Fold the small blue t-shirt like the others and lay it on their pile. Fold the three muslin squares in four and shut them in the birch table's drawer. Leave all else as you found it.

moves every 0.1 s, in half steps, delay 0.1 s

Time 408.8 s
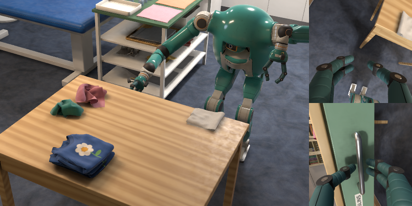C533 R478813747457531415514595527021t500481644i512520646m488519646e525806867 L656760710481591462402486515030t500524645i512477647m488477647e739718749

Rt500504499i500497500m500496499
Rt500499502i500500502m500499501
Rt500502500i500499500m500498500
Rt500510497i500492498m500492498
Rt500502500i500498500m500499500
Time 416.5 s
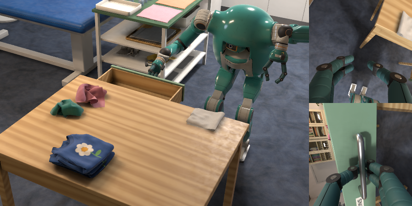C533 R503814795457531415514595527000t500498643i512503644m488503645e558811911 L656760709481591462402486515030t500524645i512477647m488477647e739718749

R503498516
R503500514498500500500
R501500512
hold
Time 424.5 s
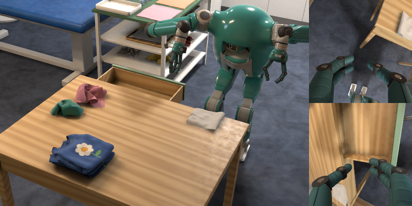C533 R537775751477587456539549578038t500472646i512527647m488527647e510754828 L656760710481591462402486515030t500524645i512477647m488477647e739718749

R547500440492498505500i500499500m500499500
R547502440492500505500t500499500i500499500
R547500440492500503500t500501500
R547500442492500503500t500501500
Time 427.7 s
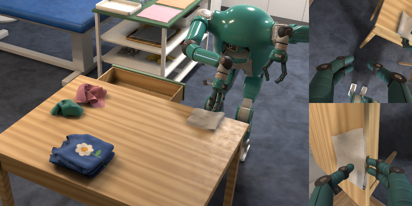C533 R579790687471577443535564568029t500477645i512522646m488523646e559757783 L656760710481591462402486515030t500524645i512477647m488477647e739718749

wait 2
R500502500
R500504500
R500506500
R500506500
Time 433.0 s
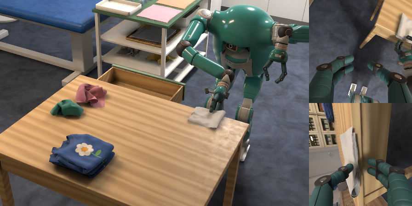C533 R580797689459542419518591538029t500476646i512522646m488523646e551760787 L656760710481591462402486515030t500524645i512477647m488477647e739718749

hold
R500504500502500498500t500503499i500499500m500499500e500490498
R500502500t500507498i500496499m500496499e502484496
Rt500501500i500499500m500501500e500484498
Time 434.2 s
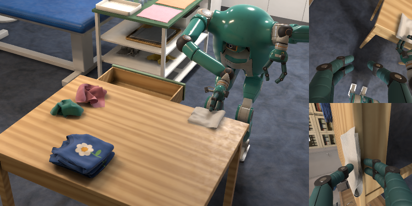C533 R580796689460545420521589540022t500477645i512515647m488516647e551752785 L656760710481591462402486515030t500524645i512477647m488477647e739717749

R500492500t500504500i500495500m500495500
R500494500t500504500
R500494500t500504500i500495500m500495500
R500496500t500504500i500495500m500495500
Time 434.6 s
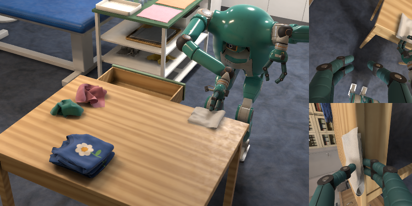C533 R580795689460546420521589541011t500483645i512510647m488511647e551751785 L656760710481591462402486515030t500524645i512477647m488477647e739717749

R500496502t500504500i500495500m500495500
Rt500504500i500495500m500495500
Rt500504500i500495500m500495500
Rt500504500i500495500m500495500
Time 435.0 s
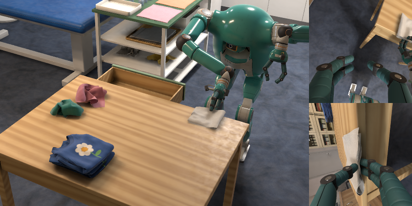C533 R580794690460546420521589541001t500487645i512505647m488505647e551750786 L656760710481591462402486515030t500524645i512477647m488477647e739717749

Rt500505500m500495500
Rt500506499i500496499
Rt500506497i500494497m500494497
Rt500513495i500489495m500489495
Rt500518492i500485493m500485493
Rt500518492i500485493
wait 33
R500494500504500498500
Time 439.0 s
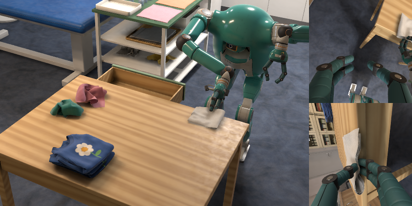C533 R580794690460545420521589541000t500487646i512503647m488504648e551750786 L656760710481591462402486515030t500524645i512477647m488477647e739717749

R502488502506500497500
R502478502508500497500m500486493
R500472504508500495500
R501468506510502495500
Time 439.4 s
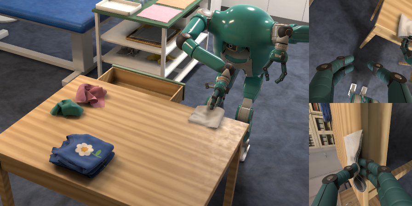C533 R580791690461550422522587544000t500487646i512502647m488503648e551748786 L656760710481591462402486515030t500524645i512477647m488477647e739718749

R501468508510500495500
R501466510510500495500
R499466512510498495500
R497462514510488497500
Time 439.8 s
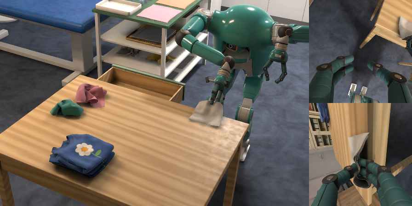C533 R581783693464557427526582551000t500488646i512502647m488503648e549742786 L656760710481591462402486515030t500524645i512477647m488477647e739717749

R490460519512480497500
R484454525512476497500
R478448530512476497500e445460541
R475448534510474497500e446458545
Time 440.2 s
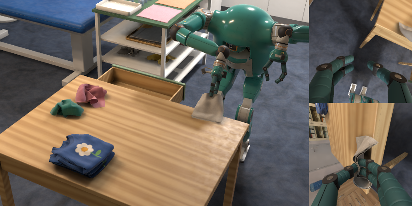C533 R578773698477564427518577561000t500488646i512502647m488503648e539735793 L656760710481591462402486515030t500524645i512477647m488477647e739718749

R471448539510474497500e446466547
R467452541512476497500e450472550
R465458541512476497500
R465462539512474497500
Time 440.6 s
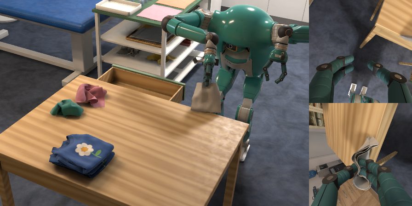C533 R572763706492570429507572569000t500488646i512502647m488503648e528729803 L656760710481591462402486515030t500524645i512477647m488477647e739718749

R463470539512476499500
R465484537510476499500
R467494533508474499500
R465498533506474499500
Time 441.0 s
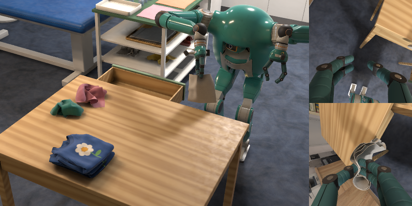C533 R564759715505575434494567574000t500488646i512502647m488503648e520728813 L656760710481591462402486515030t500524645i512477647m488477647e739718749

R465498535506474501500
R465500535504474502500
R465500533504472502500
R463502535504472502500e479500540
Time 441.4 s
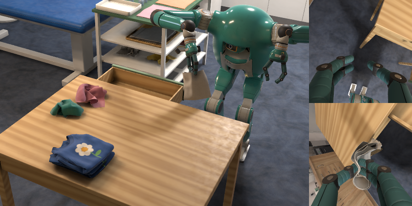C533 R557759722517577438478564574000t500488646i512502647m488503648e514729822 L656760710481591462402486515030t500524645i512477647m488477647e739718749

R461502535504474502500e481498540
R461502533504474502500e485506531
R461502531506472501500
R461502531506472501500
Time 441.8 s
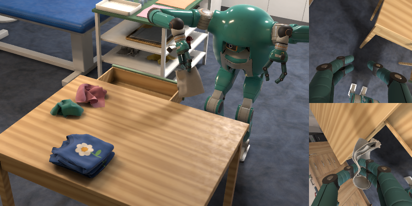C533 R549760730528579446463561570000t500488646i512502647m488503648e510730830 L656760710481591462402486515030t500524645i512477647m488477647e739718749

R463500531504474502500
R463504531504474504500
R464504527504474504500
R464506525504476502500
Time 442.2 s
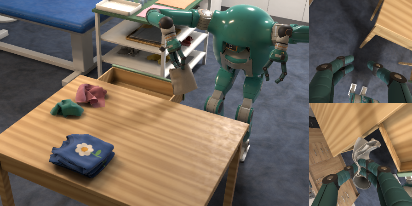C533 R542760736535581453450558564000t500488646i512502647m488503648e509732833 L656760710481591462402486515030t500524645i512477647m488477647e739718749

R464506523504476502500
R466510523504478504500
R468518523504480506500
R468524523502482504500
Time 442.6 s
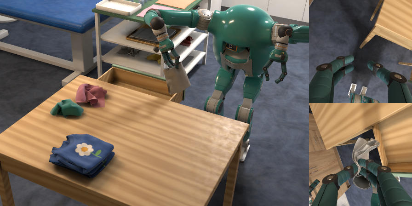C533 R534762742541584463438555555000t500488646i512502647m488503648e508734835 L656760710481591462402486515030t500524645i512477647m488477647e739718749

R468530521502482504500
R469536519504482504500
R471538518504482504500
R469542519502482504500
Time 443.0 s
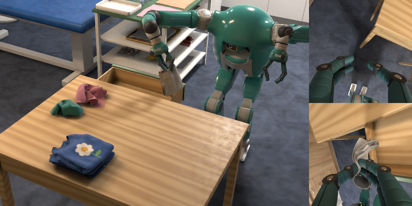C533 R527770747544585471429552548000t500488646i512502647m488503648e507737835 L656760710481591462402486515030t500524645i512477647m488477647e739718749

R471542516502482504500
R477536514502484504500
R485526509502490504500
R490514505
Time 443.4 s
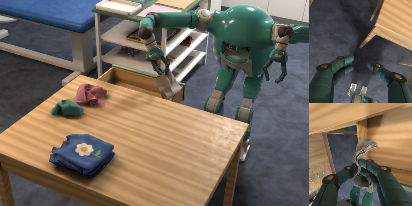C533 R522777750544587477423550540000t500488646i512502647m488503648e507739835 L656760710481591462402486515030t500524645i512477647m488477647e739718749

R496504500500498502500
hold
R500498500500500500500
hold
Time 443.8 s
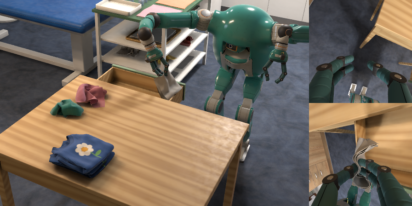C533 R522778750544587478422549539000t500488646i512502647m488503648e507740835 L656760710481591462402486515030t500524645i512477647m488477647e739718749

hold
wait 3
R494502503
R487502507e499494506
R477506512500500498500e497494510
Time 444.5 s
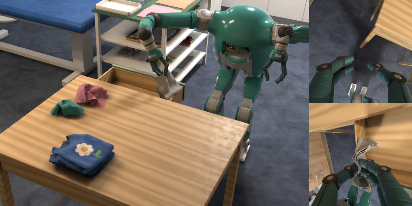C533 R521778750544587478423549540000t500488646i512502647m488503648e507739836 L656760710481591462402486515030t500524645i512477647m488477647e739718749

R473508514
R475512514
R479510510
R485516507498500498500
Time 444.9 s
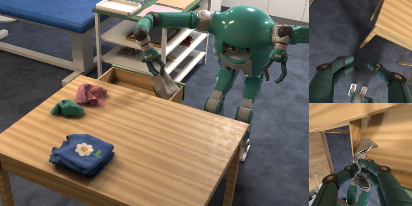C533 R516780753545587477423550540000t500488646i512502647m488503648e506739838 L656760710481591462402486515030t500524645i512477647m488477647e739718749

R487520507498500496500
R488526505498500496500
R492530505498500496500
R494534503497500494500
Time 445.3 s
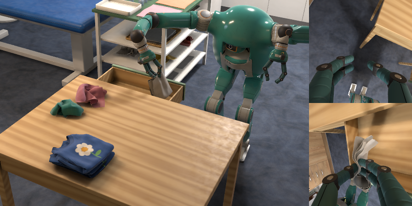C533 R513784754547585476424553539000t500488646i512502647m488503648e506742839 L656760710481591462402486515030t500524645i512477647m488477647e739718749

R492534505497500494500
R492532505498500496500
R492530505497500494500
R490530505495500492500
